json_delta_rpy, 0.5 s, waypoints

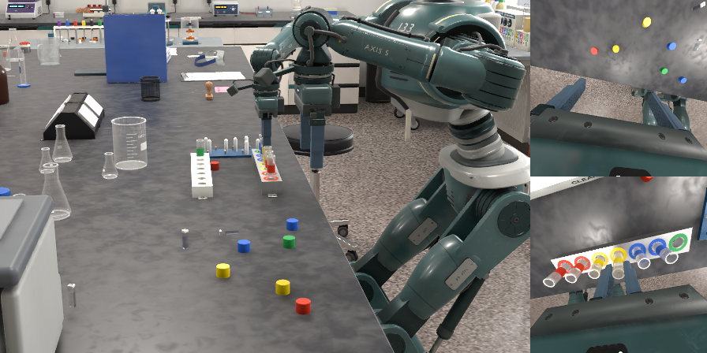R 394 -220 97, -1 0 -100, 0 -100 0, 19. L 387 458 253, 0 -1 -100, -1 -100 1, 110. Base. Camera 600 1770 613, -10 -95 -29, -99 10 0

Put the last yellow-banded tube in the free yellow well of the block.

{"right": {"position": {"x": 0.1, "y": 0.1, "z": -12.5}, "rotation": {"roll": 0.1, "pitch": -0.2, "yaw": 0.0}, "grip": 0.10}, "left": {"position": {"x": -0.2, "y": -0.1, "z": -0.1}}, "base": {"forward": -0.1, "left": 0.2, "turn_left": 0.0}}
